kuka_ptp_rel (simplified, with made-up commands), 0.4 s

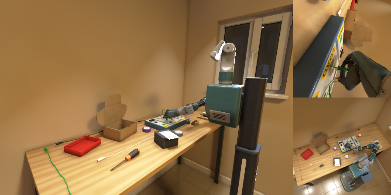R joints 70 57 -101 129 -11 -50 23, 527 -91 72, 84 -23 -49, 31 95 7, 0, tips 15 36 105, 19 57 108, 6 45 63, -10 43 55, -22 42 50. Torso joints 672. Base. Camera -202 918 453, 68 -71 -16, -72 -70 2

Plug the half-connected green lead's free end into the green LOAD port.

PTP_REL {A1 0.87, A2 0.25, A3 0.24, A4 0.64, A5 1.35, A6 -0.21, A7 -0.69}
GRIP(0.0)
SET_thumb({thumb_x 0.9, thumb_y 2.8, thumb_z -2.6})
SET_index({index_x 1.1, index_y -2.6, index_z -2.6})
